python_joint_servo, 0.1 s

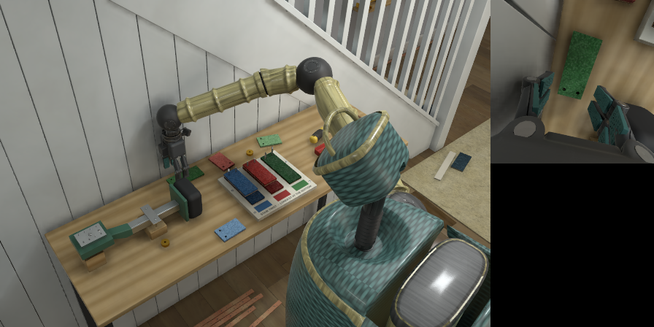R joints 111 27 59 86 -69 -71 -29, 838 -90 63, 0 0 -100, -98 18 1, 72. Torso joints 580. Camera -238 686 1289, 51 -53 -68, -72 -69 1
arm.servo_j([1.931, 0.464, 1.030, 1.508, -1.202, -1.240, -0.498])
arm.gripper.move(0.072)
torso.move(0.580)

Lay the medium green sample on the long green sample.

arm.servo_j([1.923, 0.465, 1.022, 1.516, -1.209, -1.226, -0.502])
